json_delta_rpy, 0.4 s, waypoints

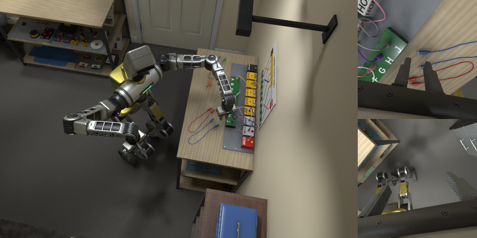R 339 -318 335, 0 0 -100, 0 -100 0, 110. L 529 249 127, 1 0 -100, -56 -83 0, 26. Base. Camera 836 -627 1634, -30 39 -87, 77 64 3

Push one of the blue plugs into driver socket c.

{"right": {"position": {"x": 0.0, "y": 0.1, "z": -0.1}}, "left": {"position": {"x": -30.9, "y": -1.5, "z": -17.0}, "rotation": {"roll": 8.3, "pitch": 12.3, "yaw": -20.8}}}
